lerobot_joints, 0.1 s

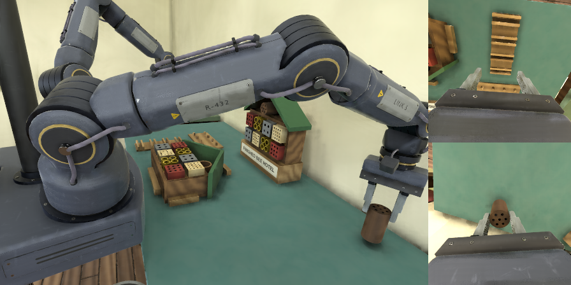R joints 24 63 11 42 -31 72 -26, 626 -421 873, 0 0 -100, -27 96 0, 43. L joints 37 25 18 100 -33 53 -11, 426 392 938, 0 0 -100, 17 99 0, 80. Torso joints 542. Base. Camera 41 -607 1201, 51 79 -35, 85 -53 4
{"right_j1.pos": 23.9, "right_j2.pos": 62.8, "right_j3.pos": 11.4, "right_j4.pos": 41.9, "right_j5.pos": -30.7, "right_j6.pos": 71.6, "right_j7.pos": -26.3, "right_grip.pos": 39, "left_j1.pos": 37.1, "left_j2.pos": 25.5, "left_j3.pos": 18.0, "left_j4.pos": 100.1, "left_j5.pos": -33.4, "left_j6.pos": 52.9, "left_j7.pos": -11.2, "left_grip.pos": 73, "t1.pos": 541.5, "forward.pos": 0.0, "left.pos": 0.0, "turn_left.pos": 0.0}

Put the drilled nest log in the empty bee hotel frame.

{"right_j1.pos": 22.2, "right_j2.pos": 57.1, "right_j3.pos": 12.0, "right_j4.pos": 47.4, "right_j5.pos": -30.8, "right_j6.pos": 72.9, "right_j7.pos": -22.6, "right_grip.pos": 30, "left_j1.pos": 37.1, "left_j2.pos": 25.5, "left_j3.pos": 18.0, "left_j4.pos": 100.1, "left_j5.pos": -33.4, "left_j6.pos": 52.9, "left_j7.pos": -11.2, "left_grip.pos": 73, "t1.pos": 541.7, "forward.pos": 0.0, "left.pos": 0.1, "turn_left.pos": 0.0}
